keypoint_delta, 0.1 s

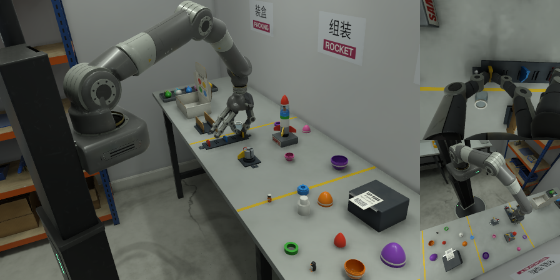R 69 704 1444, -3 100 -2, -94 -4 -34, 1, tips 0 -13 176, 30 124 157, 0 12 179, -30 124 157. Camera 742, -4 46 89, 100 10 0

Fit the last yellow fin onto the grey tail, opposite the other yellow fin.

R500480499497500499505501502t500522487i500493506m500465479r500493506
